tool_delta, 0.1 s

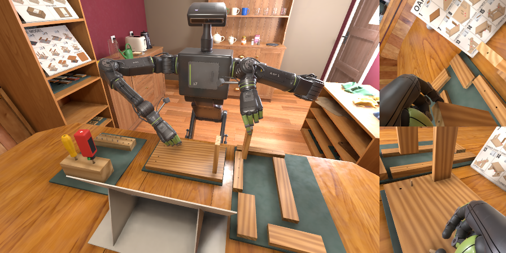R -58 563 714, 44 86 25, 50 0 -87, 6, tips 17 32 106, 18 63 108, 7 43 73, -10 41 65, -21 39 59. L 230 397 592, 29 96 -6, 23 -1 97, 37, tips 15 -10 125, 15 -82 125, 6 -44 67, -10 -42 59, -22 -41 54. Base. Camera 1397, 0 56 83, 100 0 0

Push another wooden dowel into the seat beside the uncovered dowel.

R495501507500500500501t500500501i499500500m500501501r500499501l500500500 L500500500500500500486t500495500i501506500m500500500r500500500l500500500 B500500500
